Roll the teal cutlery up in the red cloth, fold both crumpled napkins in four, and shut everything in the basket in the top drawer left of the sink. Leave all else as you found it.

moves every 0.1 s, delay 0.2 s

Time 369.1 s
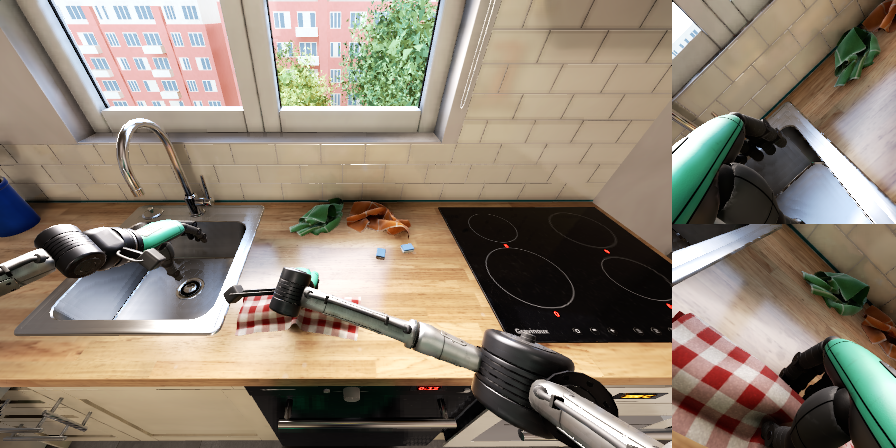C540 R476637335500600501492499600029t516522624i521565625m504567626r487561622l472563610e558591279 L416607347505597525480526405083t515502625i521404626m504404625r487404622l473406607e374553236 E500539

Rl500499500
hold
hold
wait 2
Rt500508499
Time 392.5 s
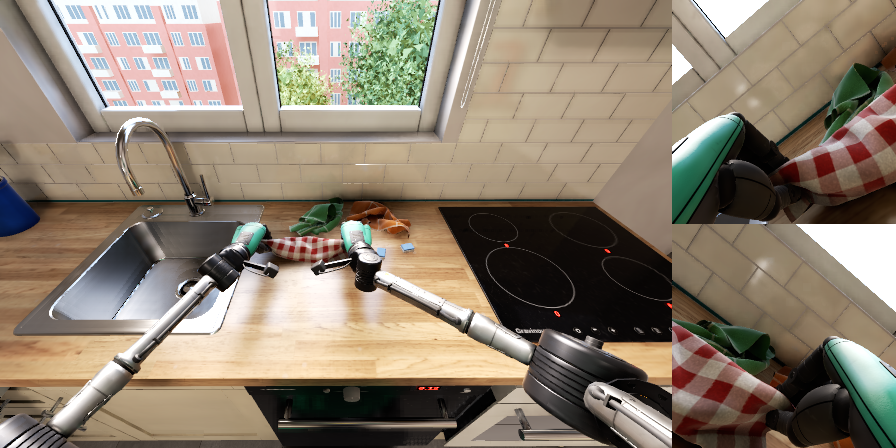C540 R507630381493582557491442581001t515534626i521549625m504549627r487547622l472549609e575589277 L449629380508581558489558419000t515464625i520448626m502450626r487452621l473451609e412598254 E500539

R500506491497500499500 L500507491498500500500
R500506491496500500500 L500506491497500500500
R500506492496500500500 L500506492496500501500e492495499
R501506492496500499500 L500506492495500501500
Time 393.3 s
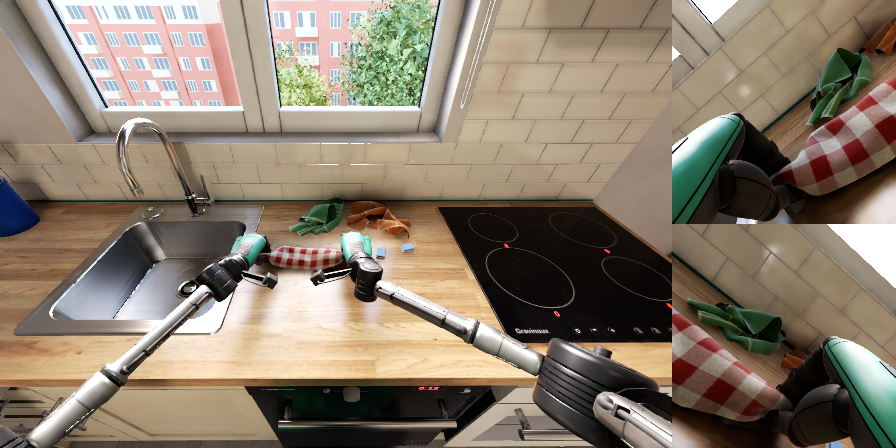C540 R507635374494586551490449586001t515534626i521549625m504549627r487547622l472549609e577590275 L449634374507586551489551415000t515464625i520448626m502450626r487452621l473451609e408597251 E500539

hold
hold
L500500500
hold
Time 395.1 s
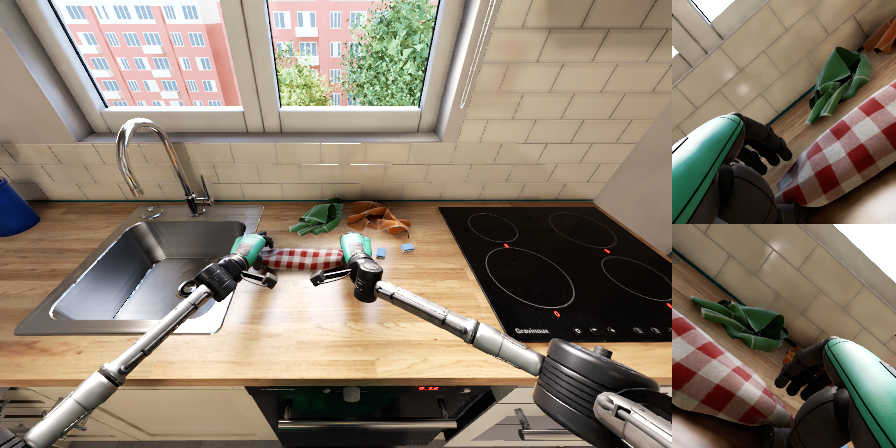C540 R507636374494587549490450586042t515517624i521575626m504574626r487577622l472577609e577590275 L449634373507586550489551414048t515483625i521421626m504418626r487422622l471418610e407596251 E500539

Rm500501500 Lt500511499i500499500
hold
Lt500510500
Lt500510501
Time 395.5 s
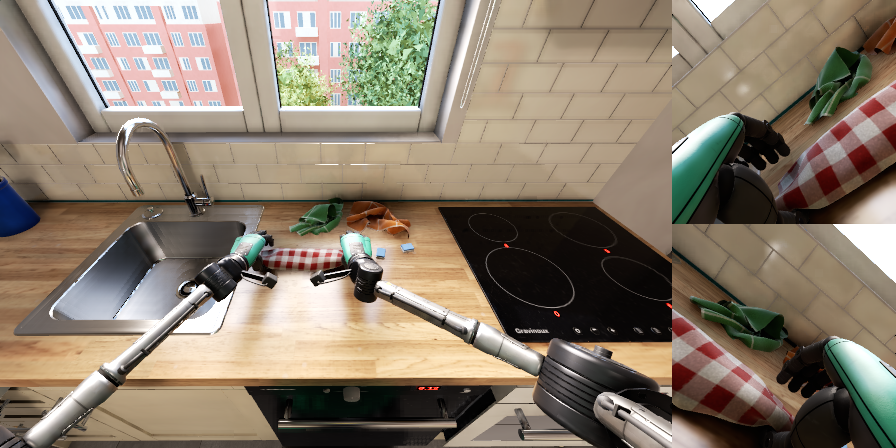C540 R507636374494587549490450586047t515516624i521578625m504578625r487578622l473580609e577590275 L449634373507586550489551414054t515486623i521417625m504417625r488417622l472415609e407596251 E500539

hold
R500499500 L500502499t500510501
hold
R500498500 L499502499
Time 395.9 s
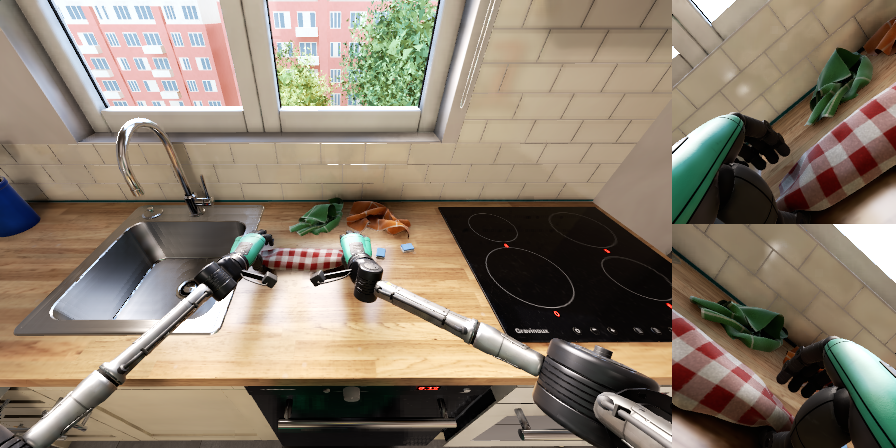C540 R507636374494587549490450586047t515516624i521578625m504578625r487578622l473580609e577590275 L449634373507586550489551414056t515488624i521417625m504417625r488417621l472415609e407596252 E500539

R500496500 L499500499t499510500
R500494500 L500497499
R500490499 L500493498
R501487498 L499488498t499504499
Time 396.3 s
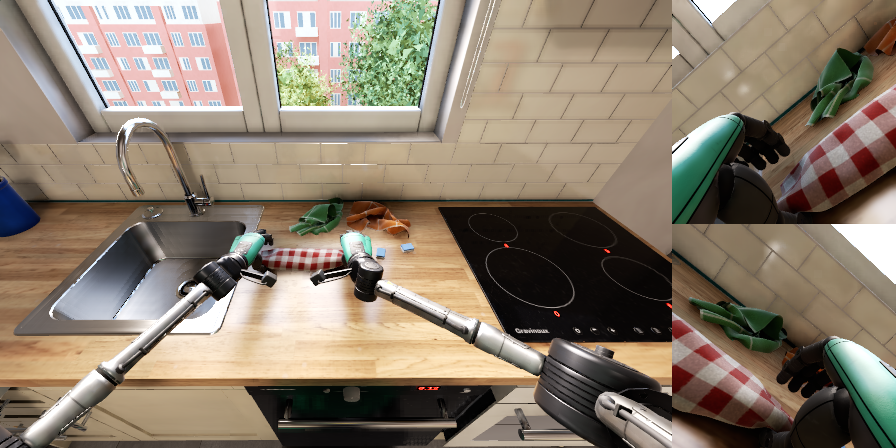C540 R507635374494587549490450586047t515516624i521578625m504578625r487578622l473580609e577590275 L449633373507586550489550414060t515492625i521417625m504417625r488417621l472415609e407596252 E500539

R501484498 L499484498t500496500
R501483498 L500482499t500493500
R503482498 L500483499t501493500
R505480498500499501500e511492502 L500481500
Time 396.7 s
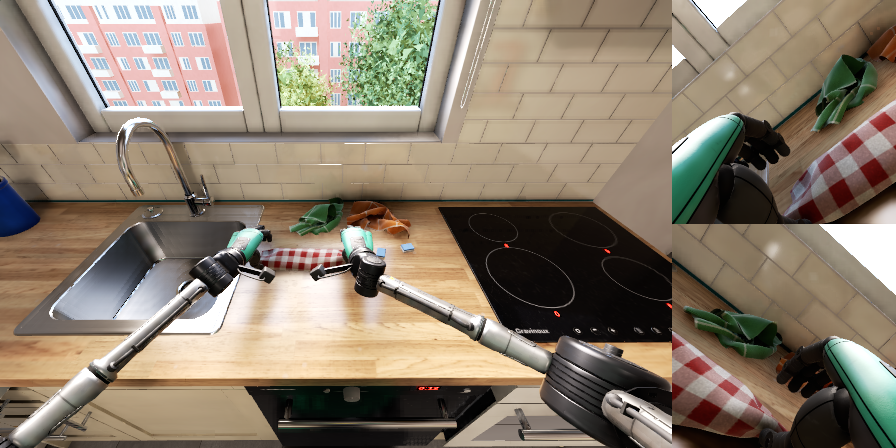C540 R507630373494587549490450586047t515516624i521578625m504578625r487578622l473580609e579589275 L449628372507586550489550414063t514495624i521417625m504417625r488417622l472415609e405595251 E500539

R508477496499498504500e518489501 L502479502500501500500
R515473494498497507500 L505475504501502500500t500499500
R522468492497496509500 L508472507502502500500
R527464490496495511500 L510469509502502500500
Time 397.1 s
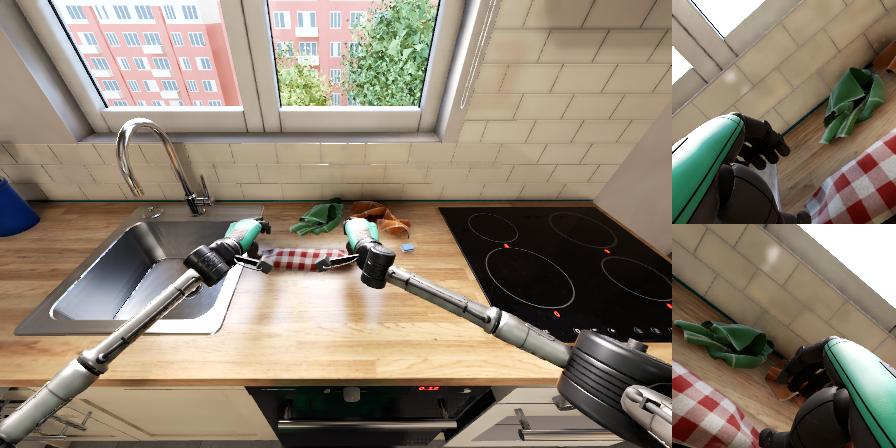C540 R510621371490587549491451586047t515516624i521578625m504578625r487578622l473580609e584586276 L449620373507586550488550414058t515490624i521417625m504417625r488417621l472415609e403592252 E500539

R529462490496495512500 L511467511502503500500
R529462490496495513500 L512466511502503500500
R528462489496494513500e537470484 L513468513502503499500
R528464488496494513500e535468483 L518470515502503499500
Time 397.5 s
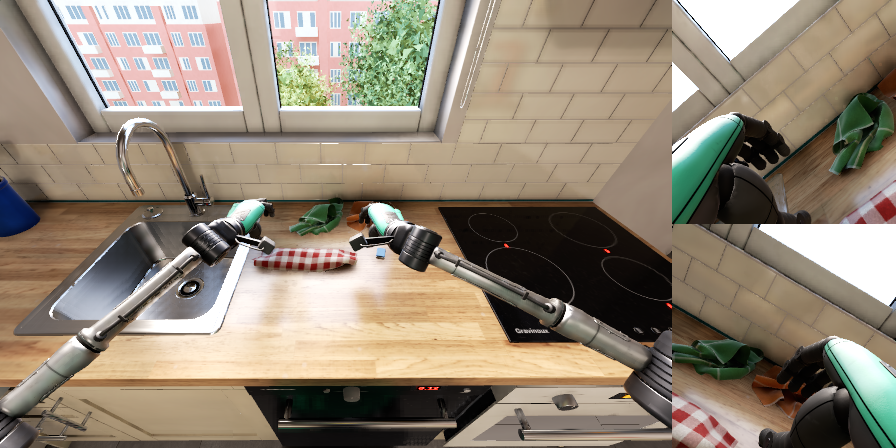C540 R520606368474586543493453588047t515516624i521578625m504578625r487578622l473580609e598579271 L453608377509585552485553416058t515490624i521417625m504417625r488417621l472415609e402589257 E500539

R528465489496495514500e532468481 L522473518
R527467488495495514500 L527475520501502500500
R526466488496496514500 L529476522501502500500
R526467488496496514500 L530476523
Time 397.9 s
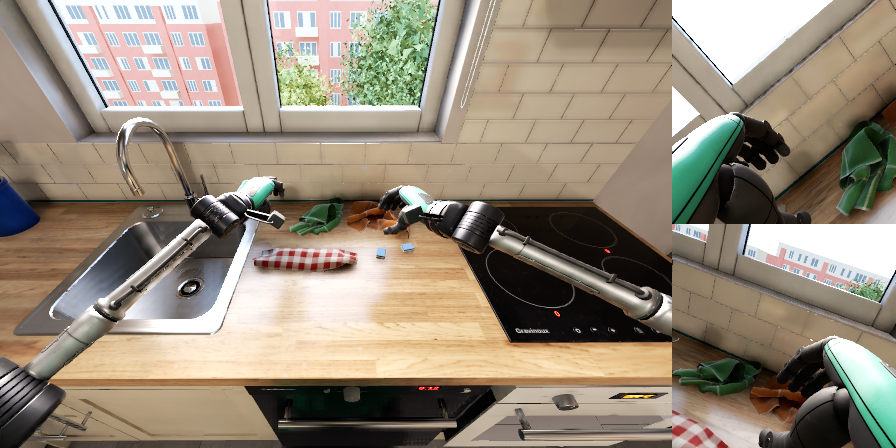C540 R530592363455582536495457590047t515516624i521578625m504578625r487578622l473580609e613567264 L461596383511584553483555418058t515490624i521417625m504417625r488417621l472415609e405586266 E500539

R526468488496495515500 L531476523502501500500
R525468488496495515500 L531476523502501499500
R525469488496496514500 L530477522502502499500e525484525
R523471489496496513500 L528478521
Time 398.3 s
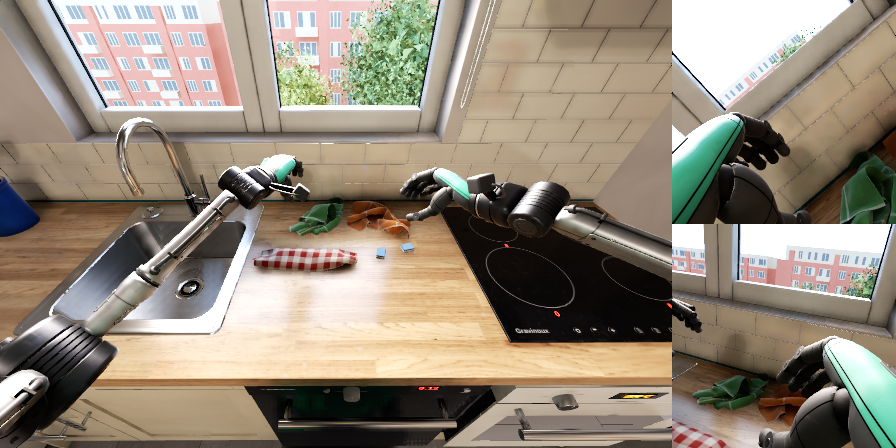C540 R540578358438573529497461592047t515516624i521578625m504578625r487578622l473580609e622555255 L474586393513583555481556419058t515490624i521417625m504417625r488417621l472415609e415583277 E500539

R519476491497497511500 L523481517501501500500
R513482493498498509500 L516487512
R507490496498498505500 L509493507
R502495499
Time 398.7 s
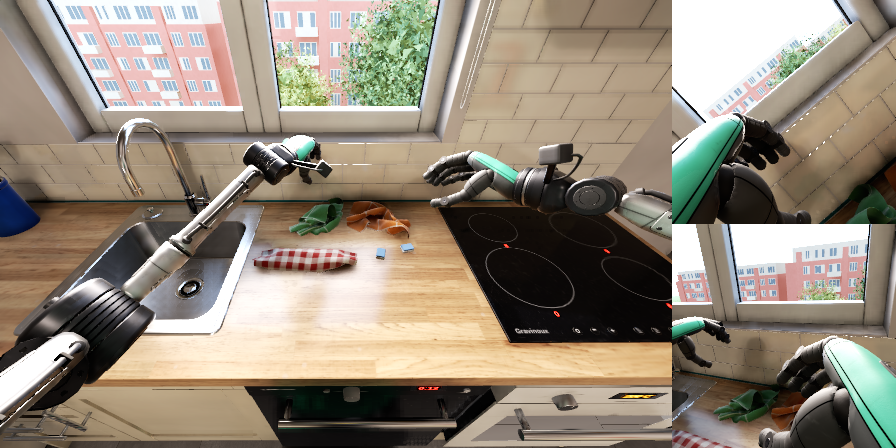C540 R548567354426563523499465594047t515516624i521578625m504578625r487578622l473580609e626546247 L484578401514582555479557420058t515490624i521417625m504417625r488417621l472415609e425577287 E500539

hold
R499500500500500501500 L499499500
hold
hold
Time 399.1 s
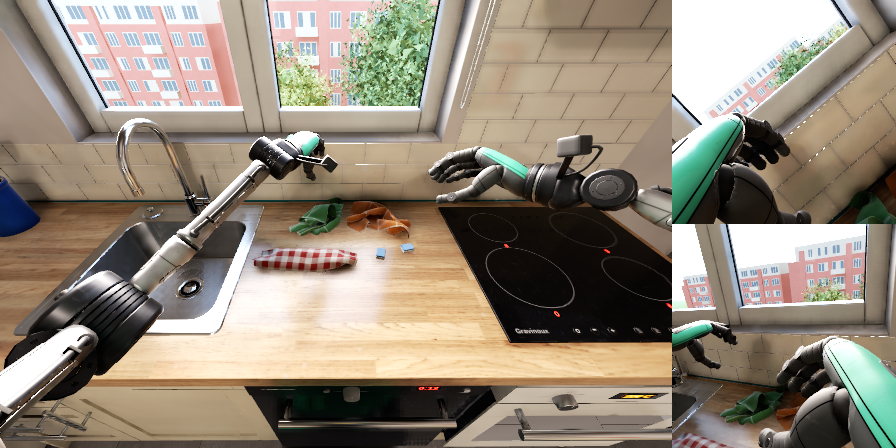C540 R549565353423561521499466594047t515516624i521578625m504578625r487578622l473580609e627545245 L486577402514582555480557420058t515490624i521417625m504417625r488417621l472415609e428575288 E500539

R500499499
R500501499 L500502500
R500506500e500509500 L499507500e504512499
R500514500e500519501 L499514500e507523498
R499523500e500527501 L500523500e507531499
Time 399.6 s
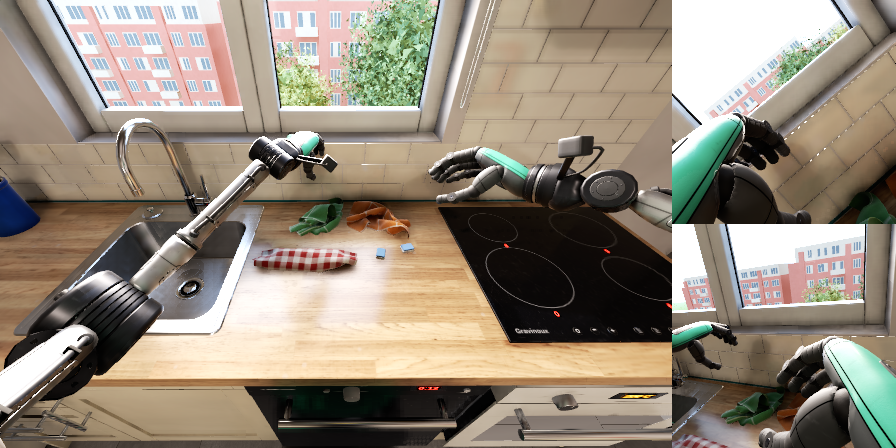C540 R549565353423560522499465594047t515516624i521578625m504578625r487578622l473580609e627545245 L486577402514582555480557420058t515490624i521417625m504417625r488417621l472415609e428575288 E500539

R500526501e500529501 L501526501e507533499
R500528501e500529501 L500530501e506534498
R500526500e500527501 L500526500e505532499
R500523500500500500500e500525501 L500522500e504529500
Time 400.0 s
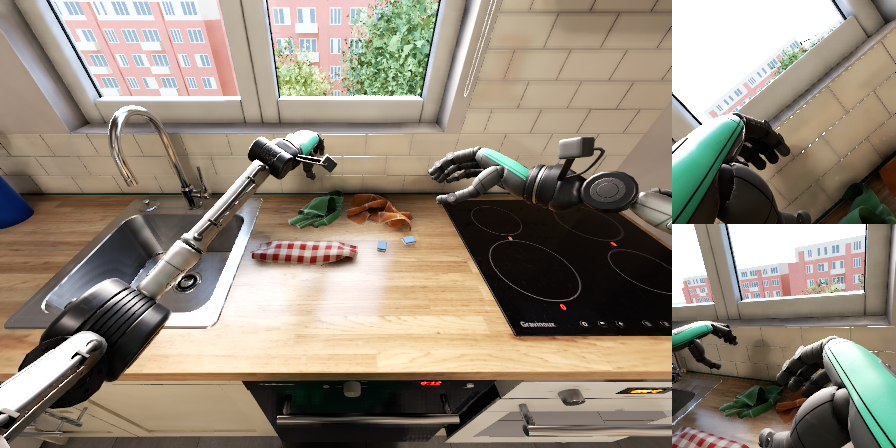C541 R549566352423560522500466594047t515516624i521578625m504578625r487578622l473580609e627547244 L486578401514582555480557420058t515490624i521417625m504417625r488417621l472415609e430578286 E500539

R500520500e501523501 L500520499e503527501
R500520500e501522501 L500520500e503527501
R500521500e501522501 L500522500e503528501
R500522500e501521501 L500522500e503528501
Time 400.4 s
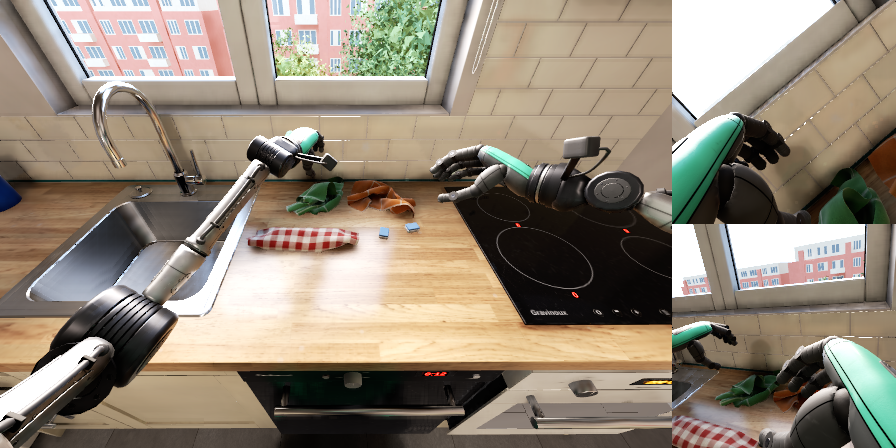C542 R549566350423560521499466594047t515516624i521578625m504578625r487578622l473580609e627548242 L486579399514582555480557420058t515490624i521417625m504417625r488417621l472415609e432581284 E500539

R500521500e501520501 L500520500e503527502
R500520499e501520501 L500520500e503527502
R499520499e501520500 L500520499e504528502
R500517499e501518501 L500516499e504528502
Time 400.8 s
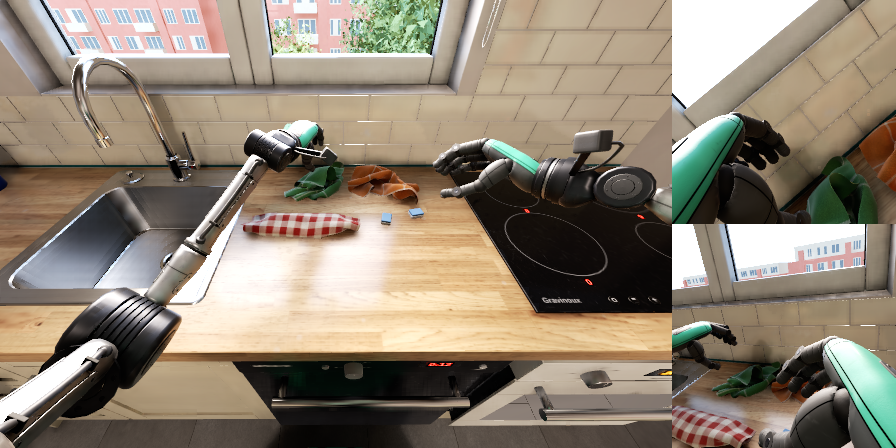C543 R550565347423560522499466594047t515516624i521578625m504578625r487578622l473580609e627546240 L486578396514582555480557420058t515490624i521417625m504417625r488417621l472415609e433582281 E500539

R500511499e502515501 L500511499e505526504
Re501509500 Le505516503
L500499500
hold
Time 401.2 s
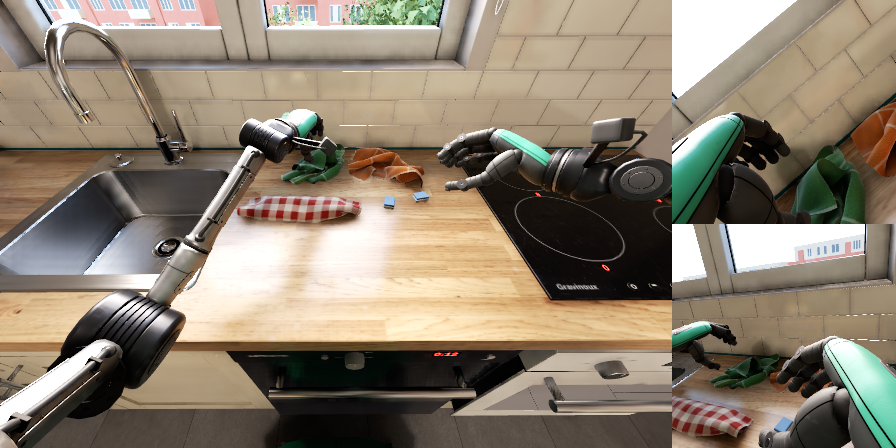C545 R550562343423560521499466594047t515516624i521578625m504578625r487578622l473580609e628543236 L486575392514582555480557420058t515490624i521417625m504417625r488417621l472415609e435584279 E500539

hold
hold
L502503503500501500500
L503505507499502500500e497493505
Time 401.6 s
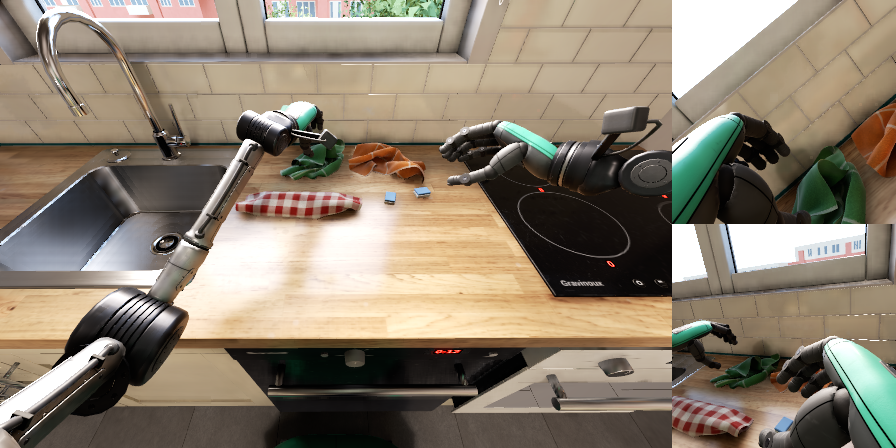C545 R550560343423560521499466594047t515516624i521578625m504578625r487578622l473580609e628543236 L486573392514582555480557421058t515490624i521417625m504417625r488417621l472415609e436584279 E500539

L504506512498502501500e494486511
L504508516497503501500e494480514
L506509519497503501500e497479515
L506508520497503500500e503479514
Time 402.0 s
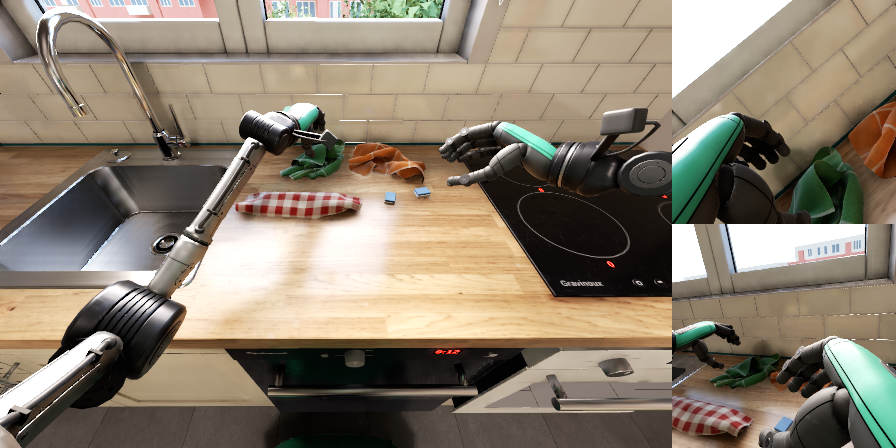C545 R550561343423560521499466594047t515516624i521578625m504578625r487578622l473580609e628543236 L487574394515583554478556420058t515490624i521417625m504417625r488417621l472415609e435581281 E500539

L506510520497503500500
L506509519497504501500
L506510515498503501500
L505510512
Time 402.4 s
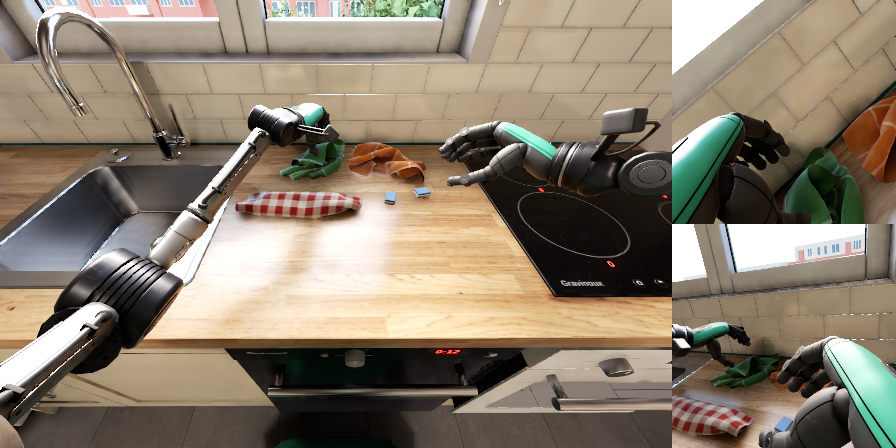C545 R550561343423560521499466594047t515516624i521578625m504578625r487578622l473580609e628543236 L489578402516585550474552419058t515490624i521417625m504417625r488417621l472415609e436572287 E500539

L504511509
L502511507
L502512506
L502512506
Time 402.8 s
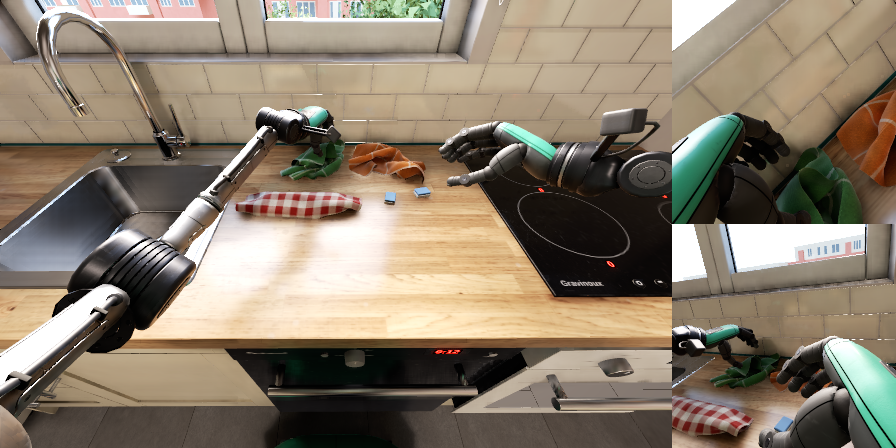C545 R550561343423560521499466594047t515516624i521578625m504578625r487578622l473580609e628543236 L491582408517586547471550418058t515490624i521417625m504417625r488417621l472415609e440568290 E500539

L503511506
L503510506
L501509504
L501506503
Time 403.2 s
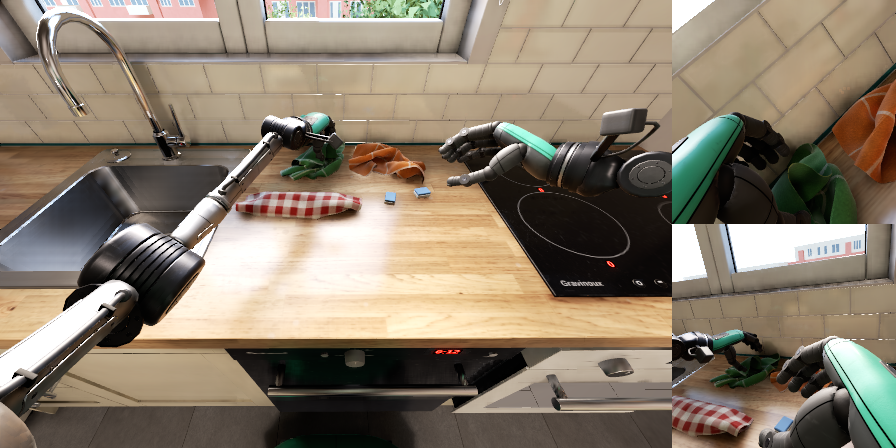C545 R550561343423560521499466594047t515516624i521578625m504578625r487578622l473580609e628543236 L492587410517586547471550419058t515490624i521417625m504417625r488417621l472415609e444566291 E500539

hold
hold
hold
hold
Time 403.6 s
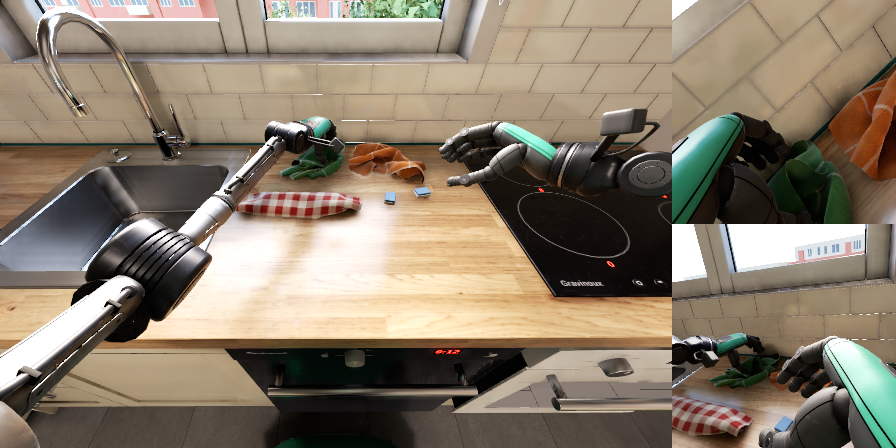C545 R550561343423560521499466594047t515516624i521578625m504578625r487578622l473580609e628543236 L493590412517586548471550419058t515490624i521417625m504417625r488417621l472415609e446565291 E500539

Lt500497500i500503500m500503500r500503500l501503500
Lt500495500i500505500m500505500r500505500l501506500
Lt500495500i500505500m500505500r500505500
Lt500495500i500505500m500505500r500505500l500505500
L500500500t500496500i500505500m500505500r500505500l500505500
Lt500496500i500505500m500505500r500505500l500505500
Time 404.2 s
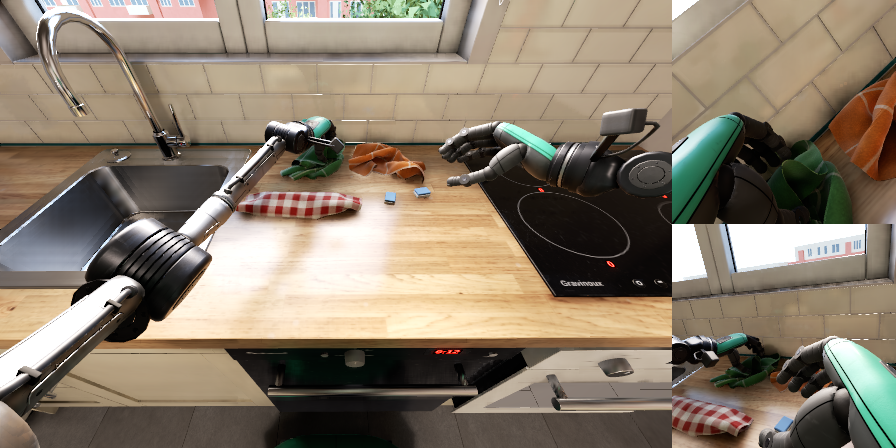C545 R550561343423560521499466594047t515516624i521578625m504578625r487578622l473580609e628543236 L493590412517586548471550419048t515485624i521422625m504422625r488422622l473420609e446565291 E500539

Lt500496500i500505500m500505500r500505500l500505500
Lt500496500i500505500m500505500r500505500l500505500
Lt500496500i500505500m500505500r500505500l500505500
Lt500496500i500505500m500505500r500505500l500505500
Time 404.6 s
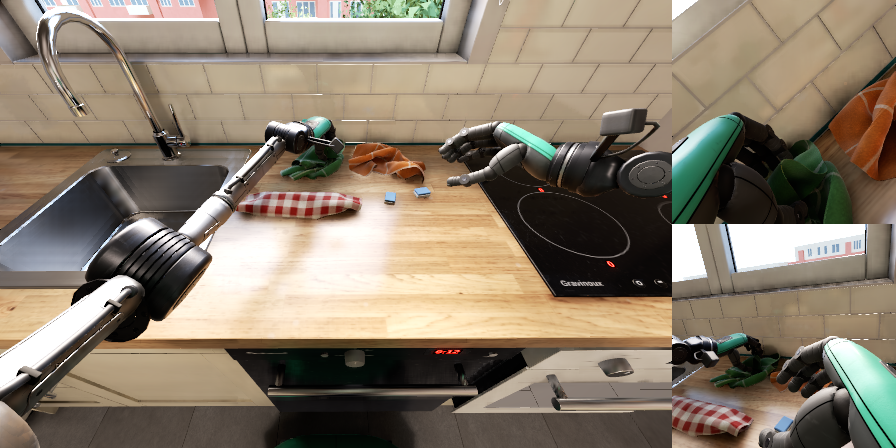C545 R550561343423560521499466594047t515516624i521578625m504578625r487578622l473580609e628543236 L493590412517586548471550419037t515480624i521428625m504428625r488428622l473427609e446565291 E500539

Lt500496500i500505500m500505500r500505500l500505500
Lt500496500i500505500m500505500r500505500l500505500
Lt500496500i500505500m500505500r500505500l500505500
Lt500496500i500505500m500505500r500505500l500505500
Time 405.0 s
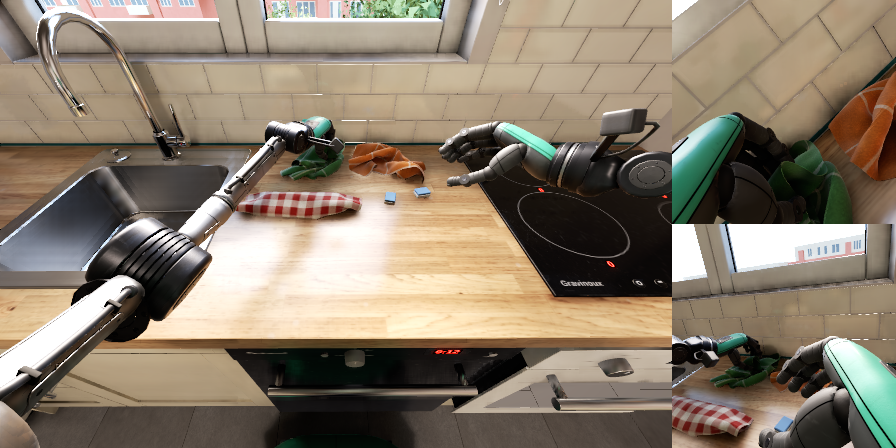C545 R550561343423560521499466594047t515516624i521578625m504578625r487578622l473580609e628543236 L493590412517586548471550419026t515476624i521435625m504434625r488434622l473433609e446565291 E500539

Lt499495500i500505500m500505500r500505500l500505500
Lt499495500i500505500m500505500r500505500l500505500
Lt500495500i500505500m500505500r500505500l500505500
Lt500495500i500506500m500505500r500505500l500505500
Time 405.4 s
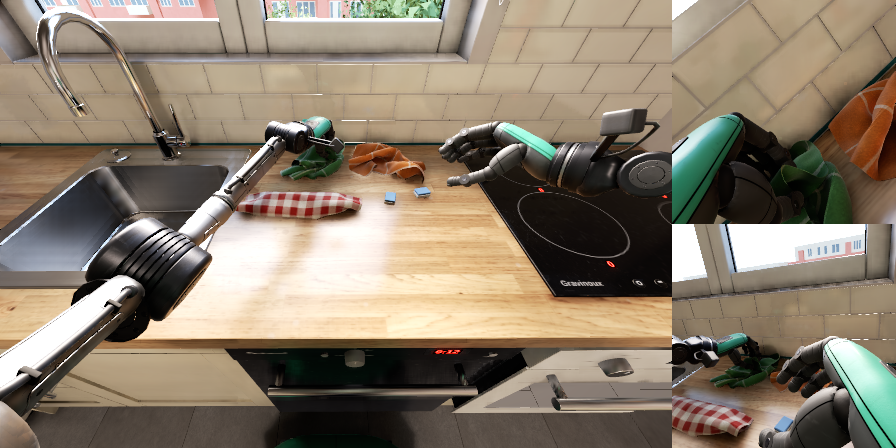C545 R550561343423560521499466594047t515516624i521578625m504578625r487578622l473580609e628543236 L493590412517586548471550419015t515471624i521441626m504440625r488441622l472440609e446565291 E500539

Lt500495500i500506500m500505500r500505500l500505500
Lt500495500i500506500m500505500r500505500l500505500
Lt500495500i500506499m500505500r500505500l500505500
Lt500495500i500505499m500505500r500505500l500505500
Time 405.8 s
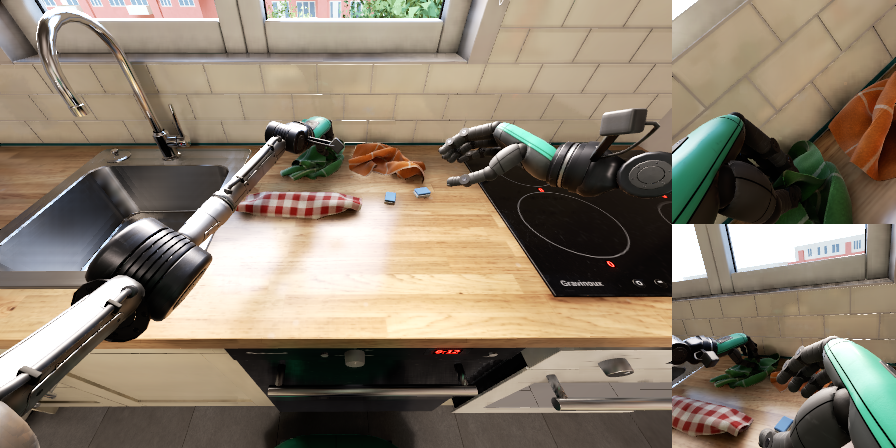C545 R550561343423560521499466594047t515516624i521578625m504578625r487578622l473580609e628543236 L493590412517586548471550419003t515465624i521447626m504447625r488447622l472446609e446565291 E500539

Lt500493500m500505500
Lt501495499m500501499
Lt502487495i499507497m500504497
Lt503478491i498512495m500507496
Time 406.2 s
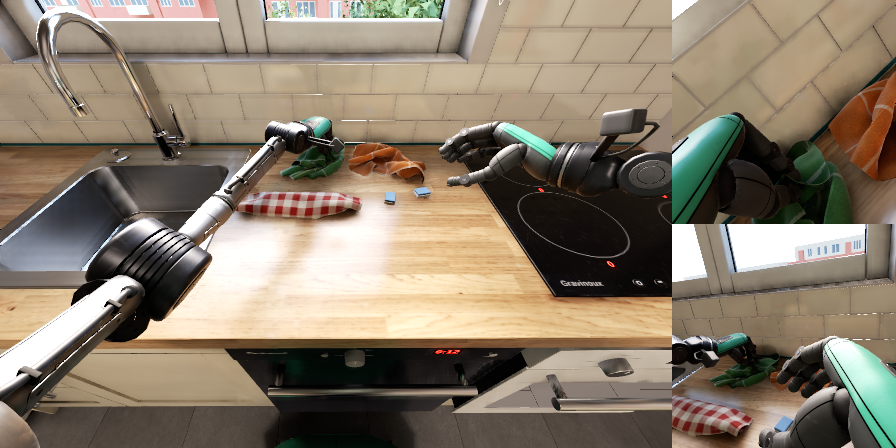C545 R550561343423560521499466594047t515516624i521578625m504578625r487578622l473580609e628543236 L493590412517586548471550419000t514464626i522450626m504450626r488452622l472451609e446565291 E500539

Lt504473489i498515494m501509496
Lt504473489
hold
Lm500508496
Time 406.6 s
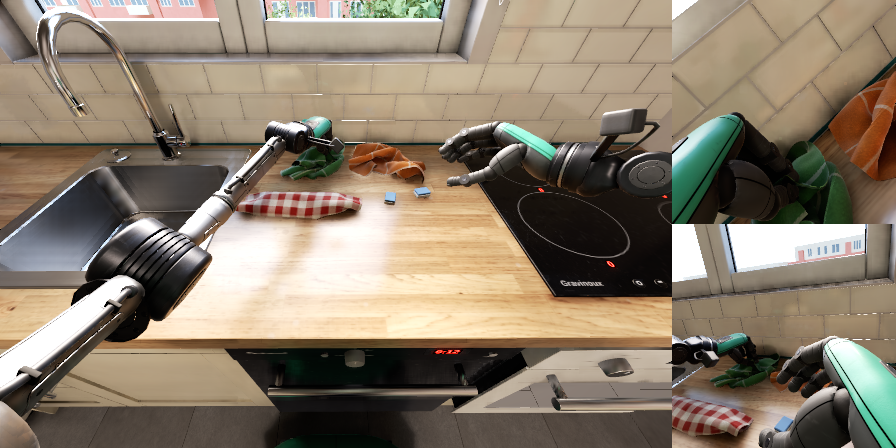C545 R550561343423560521499466594047t515516624i521578625m504578625r487578622l473580609e628543236 L493590412517586548471550419000t512463625i518450625m504451626r488453622l472452609e446565291 E500539

hold
hold
hold
hold
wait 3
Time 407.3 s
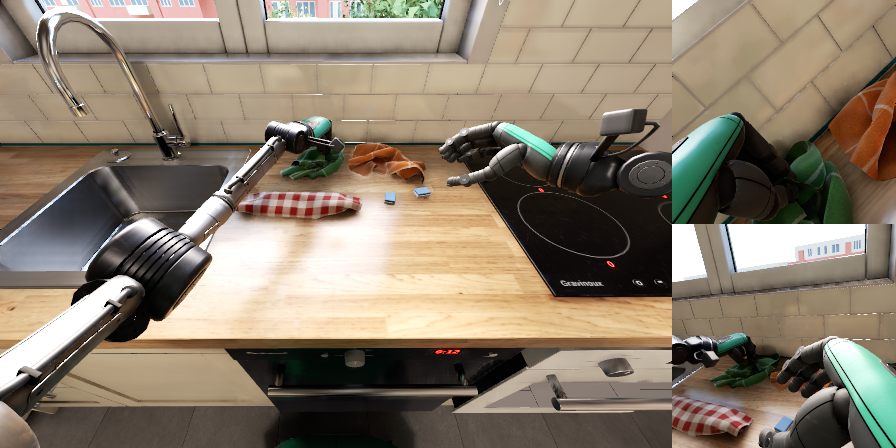C545 R550561343423560521499466594047t515516624i521578625m504578625r487578622l473580609e628543236 L493590412517586548471550419000t512463625i517450625m504451626r488453622l472452609e446565291 E500539

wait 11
L499496499
L499491497
L498483495
L497477492
L496472490
L495470488
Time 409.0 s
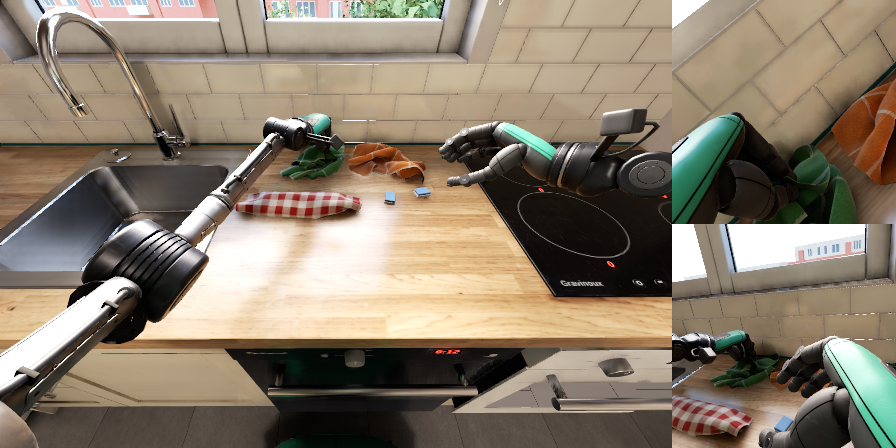C545 R550561343423560521499466594047t515516624i521578625m504578625r487578622l473580609e628543236 L492586411517586548471550419000t512463625i517450625m504451626r488453622l472452609e444566291 E500539

L494469486501501499500
L492470485
L492471485501500499500
L493471485502500500500
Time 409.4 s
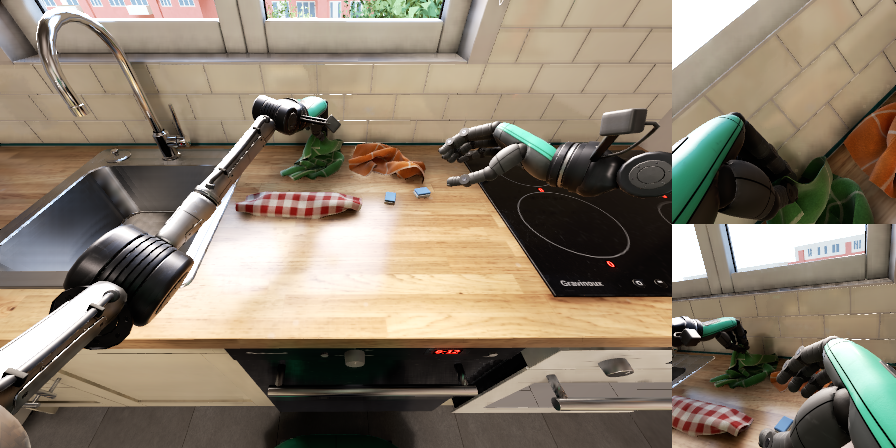C545 R549561343423560521499466594047t515516624i521578625m504578625r487578622l473580609e628543236 L490575406517586548471551419000t512463625i517450625m504451626r488453622l472452609e439567290 E500539

L493471485
L493471485501500499500
L492471484502500499500
L491474481502501499500e484500497
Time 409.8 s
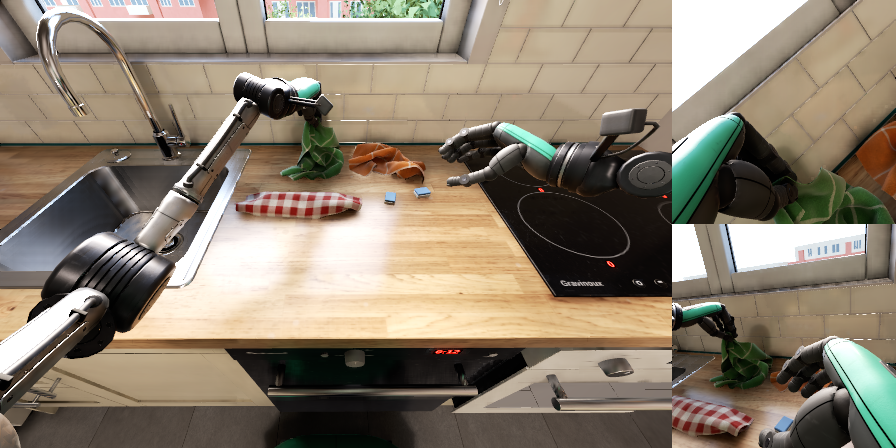C545 R549561343423560521499466594047t515516624i521578625m504578625r487578622l473580609e628543236 L487563400518585550471553420000t512463625i517450625m504451626r488453622l472452609e433568289 E500539

L490475479502501499500e482500495
L490476478502500499500
L491476477503500499500
L491478477503500499500
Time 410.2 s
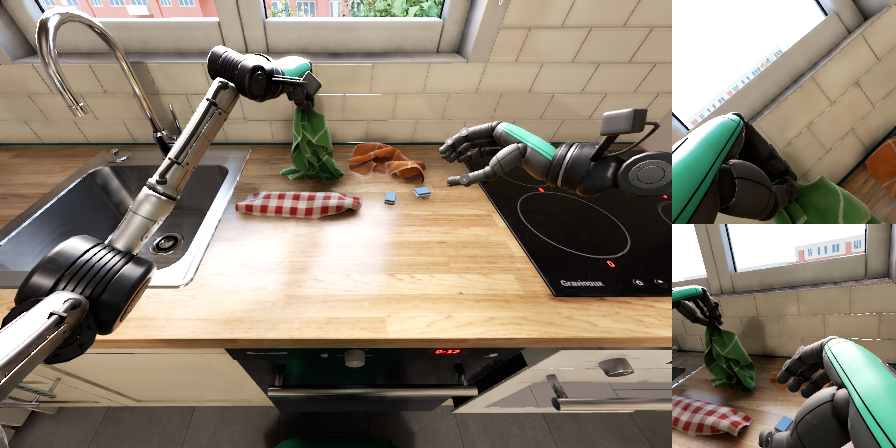C545 R549561343423560521499466594047t515516624i521578625m504578625r487578622l473580609e628543236 L484552393519583553472556422000t512463625i517450625m504451626r488453622l472452609e427568287 E500539

L491479479503500499500
L492481481502500499500
L494486485
L496491490501500500500
